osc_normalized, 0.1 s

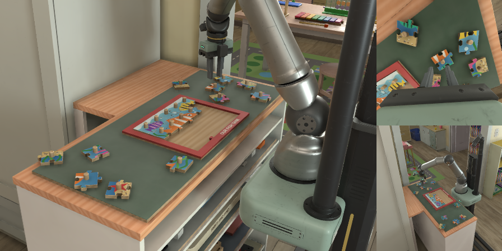R 440 -241 73, 0 1 -100, -42 -91 0, 30. Base. Camera -223 1082 643, 44 -77 -46, -86 -51 3

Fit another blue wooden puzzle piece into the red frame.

[0.020, -0.147, -0.003, 0.000, 0.000, 0.049, 0.46, 0.000, 0.000, 0.000]
